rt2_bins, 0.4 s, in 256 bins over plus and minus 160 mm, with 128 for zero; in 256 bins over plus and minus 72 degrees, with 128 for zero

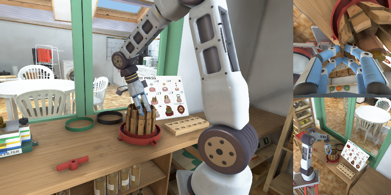R 514 -312 165, -42 -4 -91, 9 -100 1, 6, tips 19 -11 147, 18 12 148, -18 6 146, -18 -7 146. Camera 498 414 437, 2 -96 -28, -100 -4 7

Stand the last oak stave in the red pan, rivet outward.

0 128 129 126 128 128 128 226 128 123 128 128 133 128 128 133 128 128 124 128
